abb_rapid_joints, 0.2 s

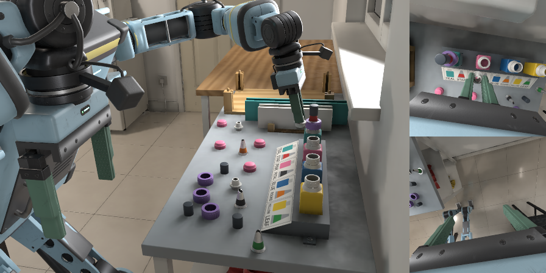R joints 134 72 -72 131 115 -110 65, 340 -314 271, 0 0 -100, 0 -100 0, 110. L joints 128 48 -95 98 86 -80 44, 581 259 156, 23 -3 -97, -11 -99 1, 18. Torso joints 371. Base. Camera 581 -666 515, -23 88 -41, 97 23 -5
T_ROB_R: MoveAbsJ [133.8,72.0,-71.9,131.5,115.3,-109.9,64.8], vmax, fine, tool0;
T_ROB_R: g_MoveTo 110.0;
T_ROB_L: MoveAbsJ [127.7,48.4,-94.8,98.4,86.5,-80.5,44.2], vmax, fine, tool0;
T_ROB_L: g_MoveTo 18.0;
Set_torso [370.7];
Set_base [0.0,0.0,0.0];

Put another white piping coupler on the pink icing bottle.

T_ROB_R: MoveAbsJ [134.0,71.9,-71.8,131.5,115.6,-110.0,65.0], vmax, fine, tool0;
T_ROB_L: MoveAbsJ [126.9,43.6,-95.8,93.0,85.6,-79.0,48.0], vmax, fine, tool0;
T_ROB_L: g_MoveTo 12.1;
Set_torso [369.5];
